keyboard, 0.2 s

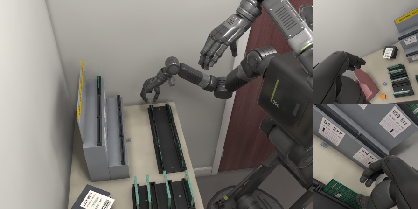R -30 1030 1183, -3 100 0, -99 -3 -13, 22, tips 15 29 124, 23 66 125, 6 65 125, -10 40 66, -21 39 60. L 188 508 777, 0 100 0, 91 0 42, 96, tips 15 12 123, 21 -106 124, 4 -106 125, -13 -107 122, -28 -104 102. Base. Camera 1960, 0 67 74, 100 0 0

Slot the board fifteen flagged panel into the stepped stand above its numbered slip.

R> f6 w1
